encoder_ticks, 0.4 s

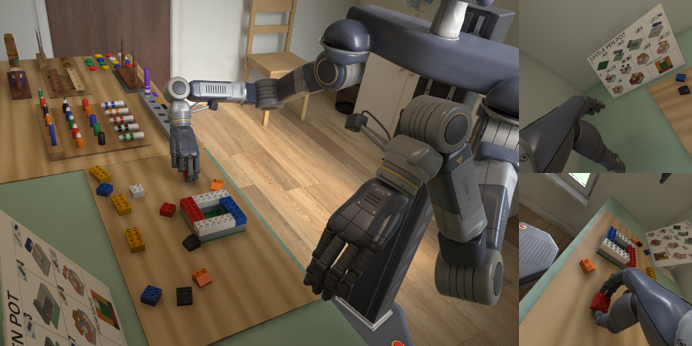R joints 88 56 -73 75 89 -93 -86, 385 -430 29, 0 0 -100, 35 94 0, 32, tips 15 23 124, 24 70 126, 7 70 125, -10 40 66, -22 39 59. L joints 20 66 -28 96 27 -116 22, 547 186 288, 0 0 -100, -100 0 0, 96, tips 15 12 123, 21 -106 124, 4 -106 125, -13 -107 122, -28 -104 102. Torso joints 514. Base. Camera 962 393 718, -61 -57 -55, -74 66 12
3046,2682,1214,2901,3065,990,1066,32,15,23,124,24,70,126,7,70,125,-10,40,66,-22,39,59,2276,2797,1734,3141,2358,733,2301,96,15,12,123,21,-106,124,4,-106,125,-13,-107,122,-28,-104,102,514,0,0,2048

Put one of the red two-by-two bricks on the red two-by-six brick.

3039,2685,1219,2911,3068,987,1080,12,17,43,119,23,59,123,5,60,122,-10,40,64,-21,39,57,2276,2796,1734,3141,2358,733,2300,96,15,12,123,21,-106,124,4,-106,125,-13,-107,122,-28,-104,102,514,0,0,2048
